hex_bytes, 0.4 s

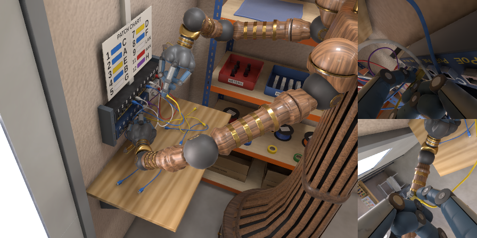R -9 749 1005, -33 85 -41, 93 21 -30, 0, tips 0 20 147, 11 1 180, 0 -24 108, -17 -1 183. L -133 1040 1185, -16 0 99, -99 0 -16, 0, tips 0 -21 148, 11 -6 178, 0 25 105, -10 -6 177. Base. Camera 1254, 3 66 75, 100 -5 0

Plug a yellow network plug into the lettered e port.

8017FC803800800800FFF800800800800800800800800800800800800800800800800800800FFF800800800800800800800800800800800800800800800
